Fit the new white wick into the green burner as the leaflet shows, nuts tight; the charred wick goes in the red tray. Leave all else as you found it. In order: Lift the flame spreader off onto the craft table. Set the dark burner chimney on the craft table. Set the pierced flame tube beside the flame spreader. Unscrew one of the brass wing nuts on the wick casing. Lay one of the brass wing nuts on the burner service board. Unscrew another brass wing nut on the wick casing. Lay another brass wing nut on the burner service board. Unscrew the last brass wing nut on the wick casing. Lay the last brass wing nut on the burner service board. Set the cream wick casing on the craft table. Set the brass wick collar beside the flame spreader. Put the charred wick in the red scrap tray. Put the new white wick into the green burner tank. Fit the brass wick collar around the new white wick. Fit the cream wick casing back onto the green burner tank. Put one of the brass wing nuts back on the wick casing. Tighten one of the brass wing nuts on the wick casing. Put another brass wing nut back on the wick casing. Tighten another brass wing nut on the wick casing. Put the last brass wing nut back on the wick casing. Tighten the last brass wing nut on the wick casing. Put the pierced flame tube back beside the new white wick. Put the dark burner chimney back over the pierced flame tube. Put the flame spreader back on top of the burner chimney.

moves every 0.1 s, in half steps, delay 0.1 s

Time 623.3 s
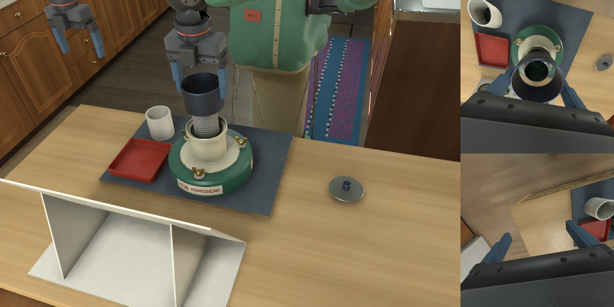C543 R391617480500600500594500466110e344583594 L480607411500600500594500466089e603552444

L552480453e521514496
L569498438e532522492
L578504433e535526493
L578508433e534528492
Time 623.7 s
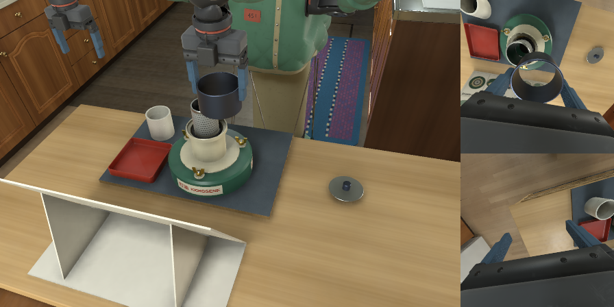C543 R391617479500600500594500466110e344583594 L491605400500600501594500466089e609553444

L575514434e532532492
L575522434498500499500e528532490
L575534436e526536489
L569544440e522540488
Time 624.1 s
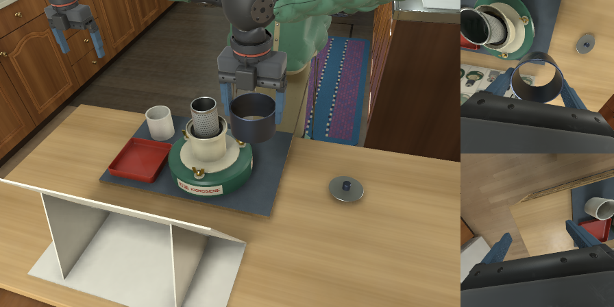C543 R391617479500600500594500466110e344583595 L509611384500600500594500466089e621560443

L566556441e519544486
L558566450e514544486
L550576458e511546485
L541582465e505550483
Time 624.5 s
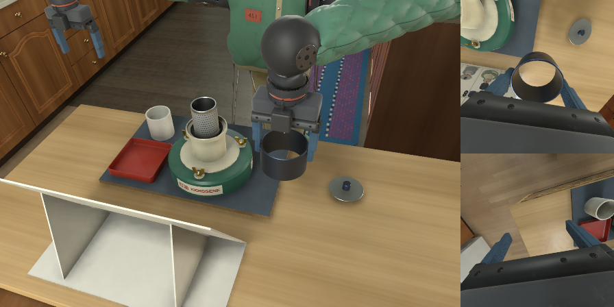C543 R391617479500600500594500466110e344583595 L521626372500600500594500466089e628569442

L533588473e502550484
L526596478e497552481
L520596484e494550482
L515592491e492546484
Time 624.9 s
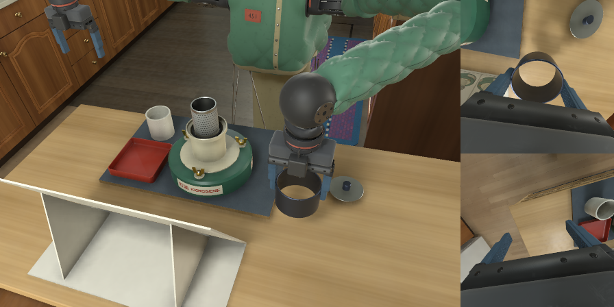C543 R391617479500600500594500466110e344583595 L527647366500600500594500466089e630578439

L508580497e489542485
L504560500e486536486
L504538502e487524490
L504520502
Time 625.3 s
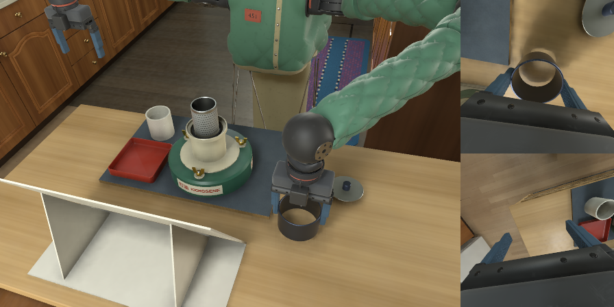C543 R391617479500600500594500466110e344584595 L528662365500600500594500466089e631584438

hold
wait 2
L501500503500500500518
hold
hold
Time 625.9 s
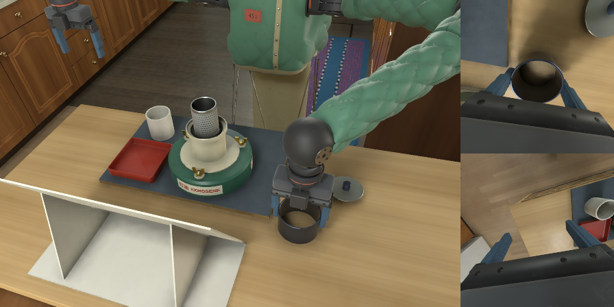C543 R391617479500600500594500466110e344584595 L528663365500600500594500466089e631585438

hold
hold
hold
L504484502
